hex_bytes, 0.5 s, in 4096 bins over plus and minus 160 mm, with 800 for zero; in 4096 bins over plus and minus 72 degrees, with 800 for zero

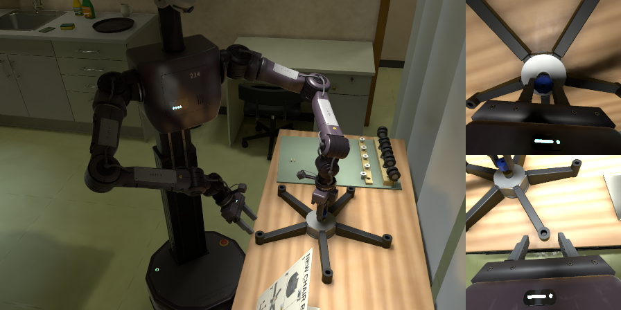R 24 1041 1058, 63 77 -13, -20 0 -98, 60. L 278 1045 1108, 0 100 -1, 53 0 85, 35. Base. Camera 1127, -2 58 82, 100 4 0

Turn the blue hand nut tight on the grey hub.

7C180E9BD8008008007558057FC7FF80B808E31C63800800800
